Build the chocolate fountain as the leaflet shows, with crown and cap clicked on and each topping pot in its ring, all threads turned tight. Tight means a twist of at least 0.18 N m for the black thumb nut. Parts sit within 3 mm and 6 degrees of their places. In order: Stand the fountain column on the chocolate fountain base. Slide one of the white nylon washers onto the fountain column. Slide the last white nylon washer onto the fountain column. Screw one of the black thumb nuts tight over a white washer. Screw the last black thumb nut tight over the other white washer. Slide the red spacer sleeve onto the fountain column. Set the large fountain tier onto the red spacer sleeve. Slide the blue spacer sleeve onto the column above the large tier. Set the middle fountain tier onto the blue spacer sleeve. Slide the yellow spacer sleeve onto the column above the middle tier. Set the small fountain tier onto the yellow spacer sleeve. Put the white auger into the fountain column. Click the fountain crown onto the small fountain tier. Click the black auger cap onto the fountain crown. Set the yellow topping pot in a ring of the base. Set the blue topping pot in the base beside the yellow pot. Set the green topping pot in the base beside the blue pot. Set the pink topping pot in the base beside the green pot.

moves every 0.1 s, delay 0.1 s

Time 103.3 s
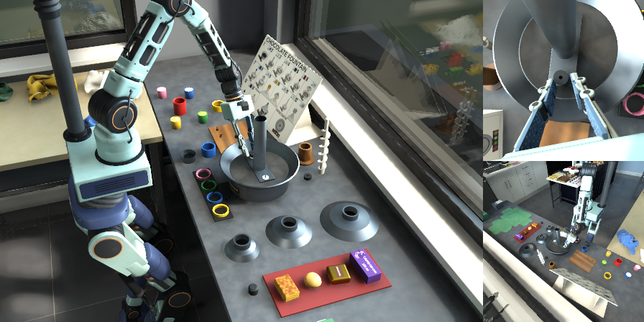C538 R503772620528591469424501435030e447635613

R504500507
R490500522
R482500522
R484500511
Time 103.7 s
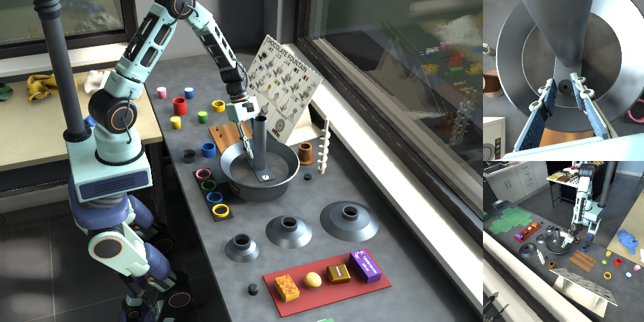C538 R505772619526591467423499436030e448637613

R496500492
R511500477
R518500477
R515500489
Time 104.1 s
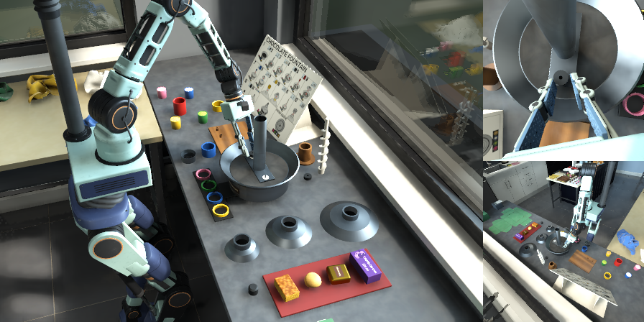C538 R503772620528591469424501435030e447635612

R504500507
R489500522
R482500522
R485500510
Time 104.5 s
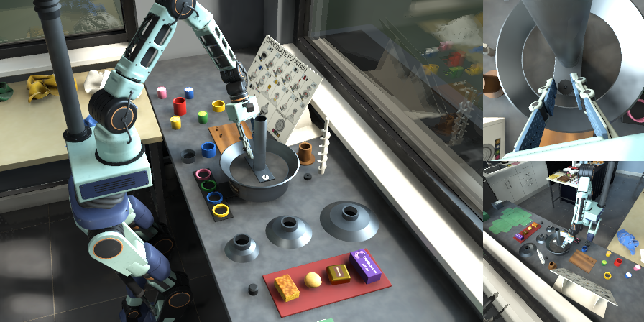C538 R505772620526591467423499436030e448637613

R496500492
R510500478
R518500477
R515500488
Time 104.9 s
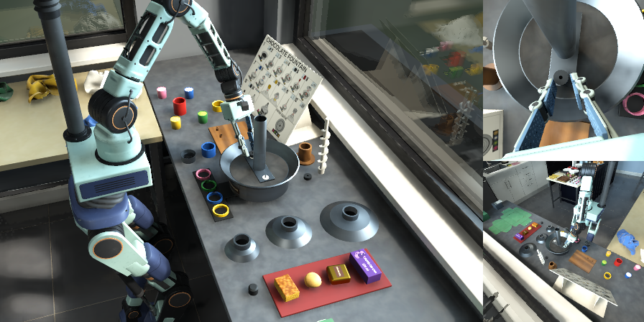C538 R503772620528591469424501435030e447635613

R504500506
R489500522
R482500522
R485500511
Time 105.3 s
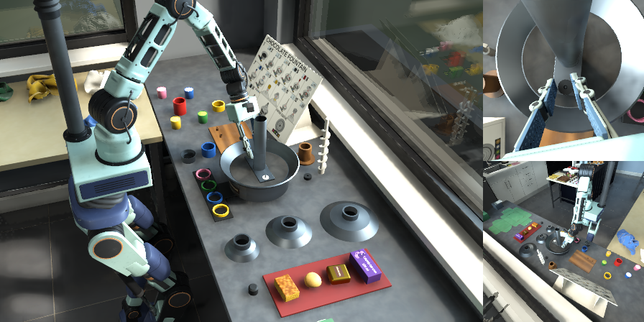C538 R505772620526591467423499436030e448637613

R496500493
R511500477
R518500477
R515500489
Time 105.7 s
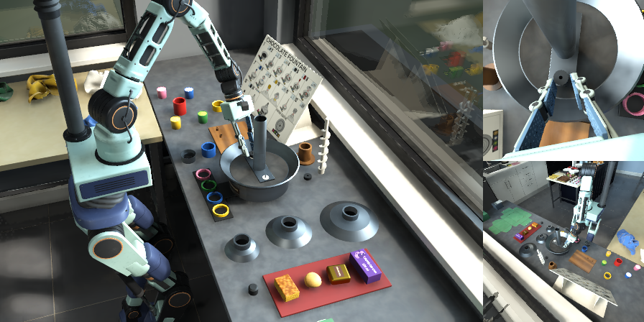C538 R504772620528591469424501435030e447635612

R509500500
hold
R502500503
hold
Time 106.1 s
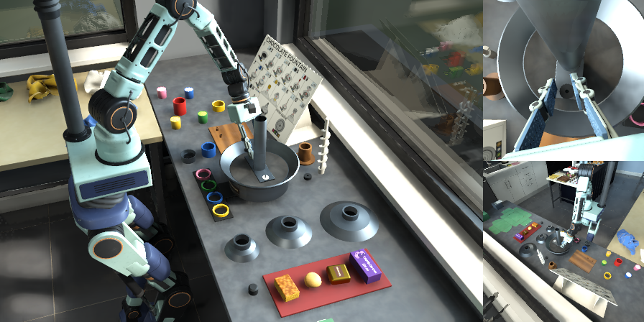C538 R507772617527591467423500436030e450637611

hold
R492500515
R483500524e488500513
R482500519
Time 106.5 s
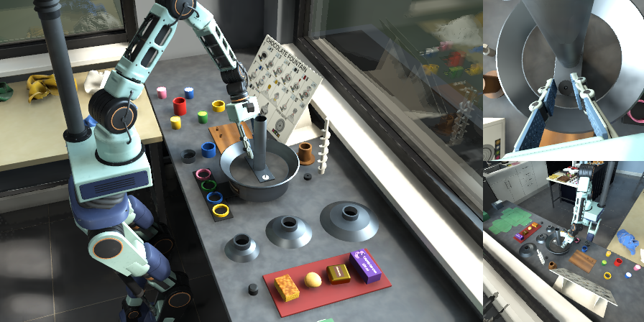C538 R505772619526591467423499436030e449637612

R488499502
R503499484
R516500476
R518501481
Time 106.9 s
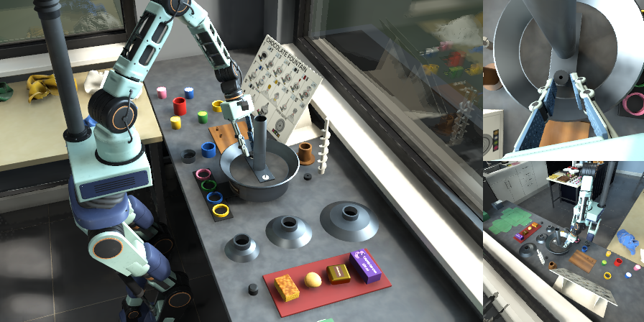C538 R505772618528591468424501435030e447635612

R511501498
R496500516
R485500523
R491500512
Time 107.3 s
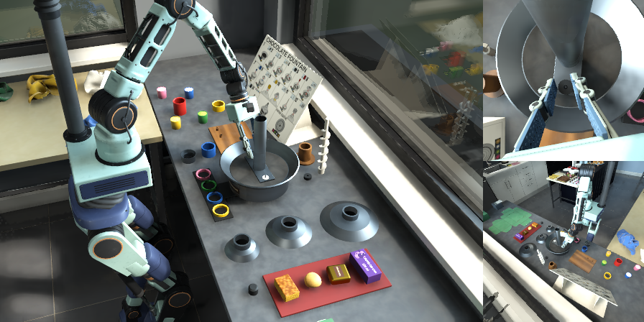C538 R505772620527591467423499436030e448637612

R501500496
R505499491
R502500495
hold
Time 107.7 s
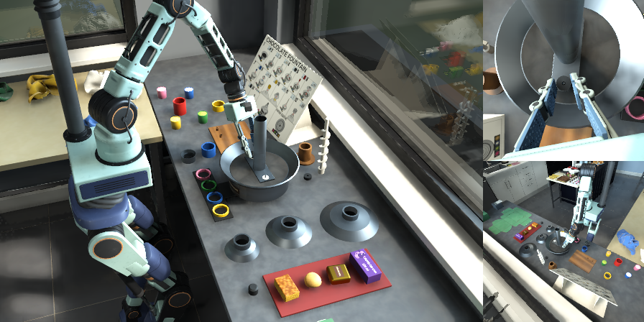C538 R505772619527591468423500436029e447636613

hold
R500500499500500500471
hold
R500500500
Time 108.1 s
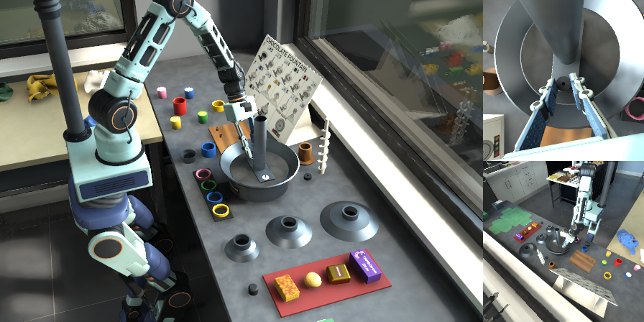C538 R505772619527591468423500436026e447636613

hold
hold
hold
R500500500500501500500
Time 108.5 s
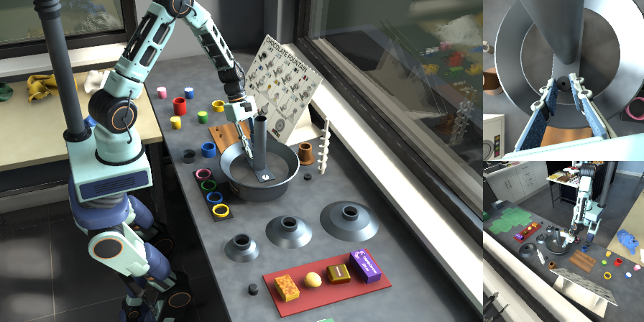C538 R505772619527591468423500436025e447636613

R500500500500508500500
R500500500500515500500
R500500500499518500500
R501500500500519500500
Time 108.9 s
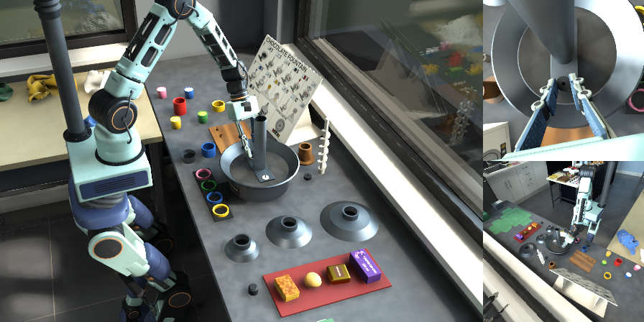C538 R505772619522591464415500448024e449637613

R501500500500519500500
R501500500500518500500
R501500500500519500500
R500500500500519500500
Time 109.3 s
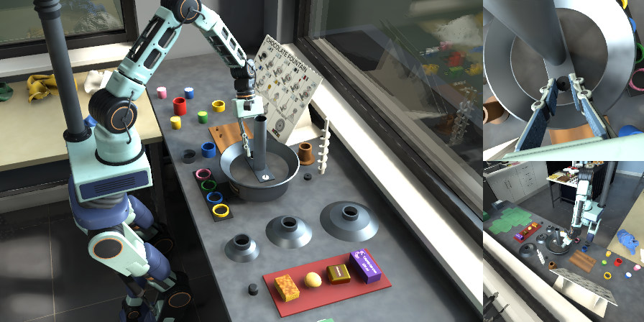C538 R505772620511591460404500473024e453641615

R500500500500514499500
R500500500499509499500
R500500499499507499500
R500500500500500500500
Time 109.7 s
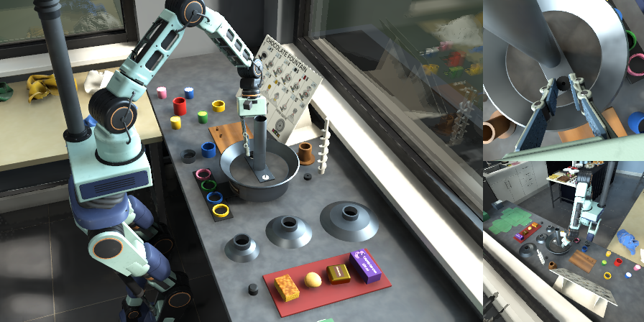C538 R505772620504591458401500490024e455644615

hold
hold
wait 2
R500500500500499500517
hold
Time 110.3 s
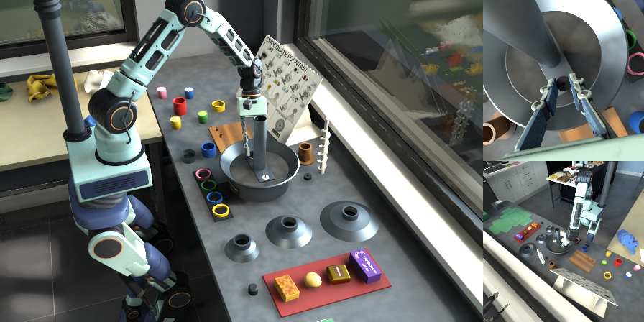C538 R505772620504591458401500490024e455644615

hold
hold
hold
R500491504
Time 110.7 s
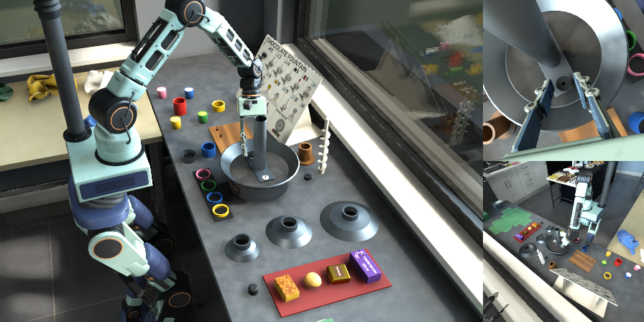C538 R505772620504591458401500489041e455644615

R500478510501501499500
R506468511503509499500
R513463508505520500500
R522466502506528500500
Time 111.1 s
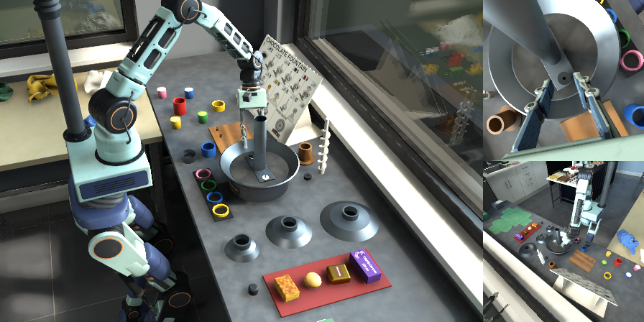C538 R507762623501592460400501499041e454640611

R526471497507533499500
R527478493507536498500
R529482490507537497500
R529487488506536496500
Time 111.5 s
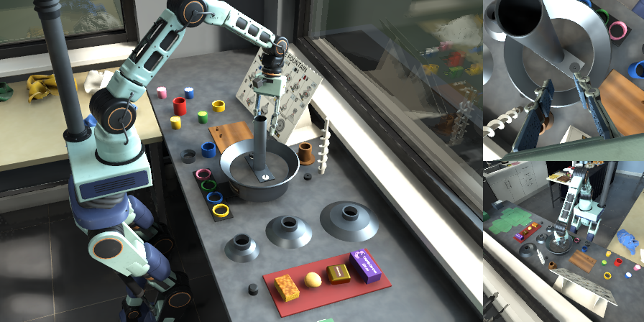C538 R516751622488595472409501541041e458641606

R530489486505536495500
R531494485504536495500
R531498484503536495500
R531502482502537495500
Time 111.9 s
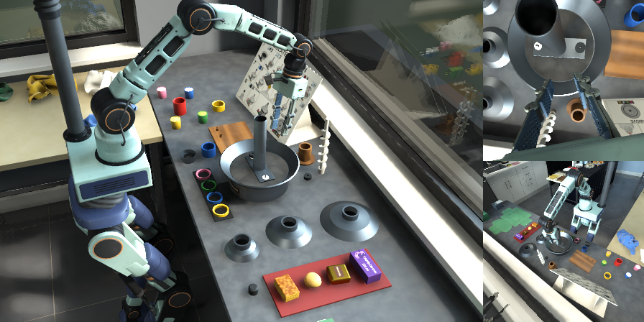C538 R529746617483598488443500582041e465644601

R532505481502537496500
R531511482501536497500
R532517481500536498500
R531523482500536500500
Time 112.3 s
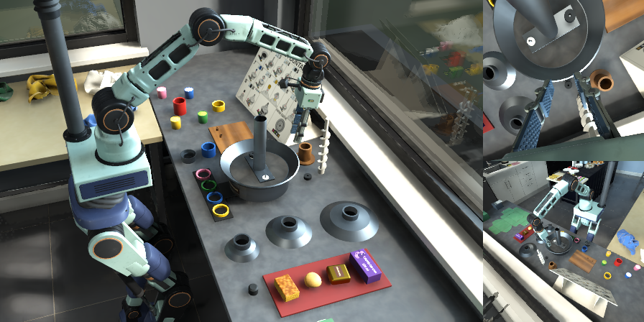C538 R543748609484599500495499600041e473651596

R528528484501535503500
R523535489503533505500
R518542494505533507500
R510544501507531509500
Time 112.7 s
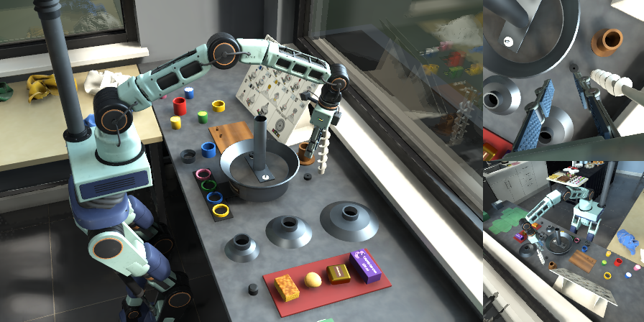C538 R555760603482598510546499589041e484668590

R502542509509527509500
R497533512508520507500
R496520510506513504500
R496511508504507502500
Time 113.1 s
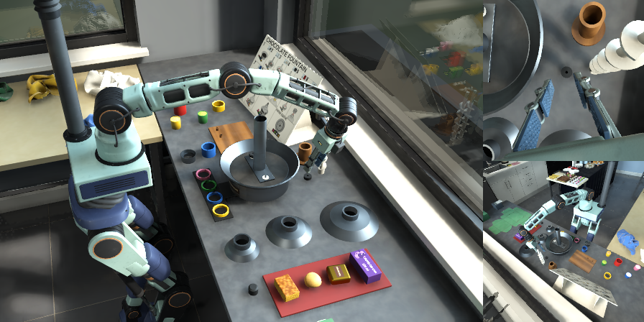C538 R557777605476593529577500563041e491686583

R497506505503504501500
R498504503502502501500
hold
R500500501500500500500
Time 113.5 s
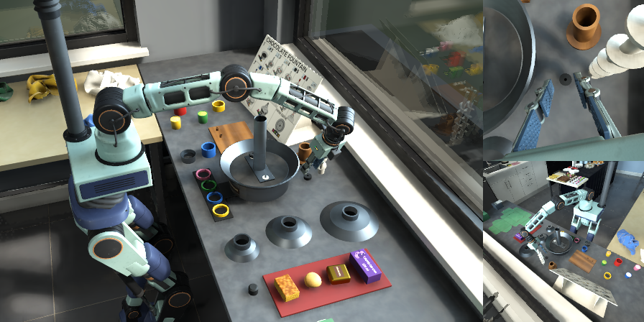C538 R556781607476590536582499557041e491687582

hold
R500500500500500500497
R499507501
R499519504
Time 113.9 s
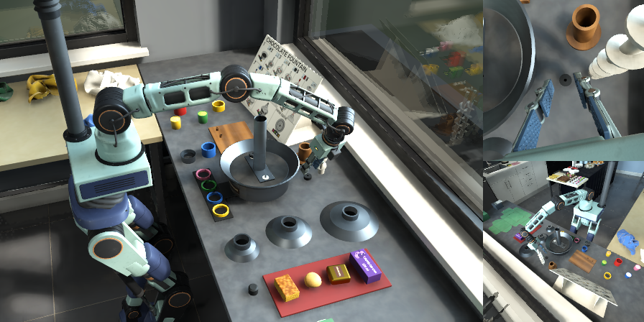C538 R556781608476590536582499557039e491687582

R498525506499500500500
R498523505
R499515503
R500507501
